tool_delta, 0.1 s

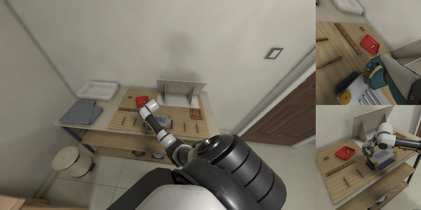R -78 682 564, -1 100 -1, -26 0 97, 15, tips 14 33 123, 24 63 125, 5 62 124, -9 40 59, -21 39 54. Base. Head -39 45. Camera 760, 0 71 70, 100 0 0

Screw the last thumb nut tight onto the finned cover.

R502501500500499557485t505525489i497485495m500488494r500501499l500501498 B500500500
